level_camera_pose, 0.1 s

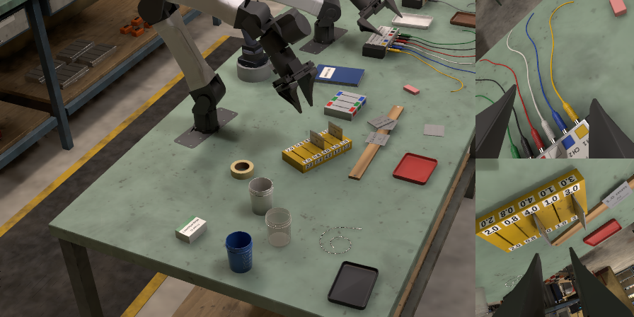R 102 904 1491, 47 79 -40, 83 -25 49, 30. L 388 910 1939, 62 54 -57, -77 57 -29, 75. Camera 1016, -4 58 82, 100 7 0
R525726623547579460583475549030 L597728735562554443423557471075

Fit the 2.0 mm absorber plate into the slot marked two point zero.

R534728629540581458583487554026
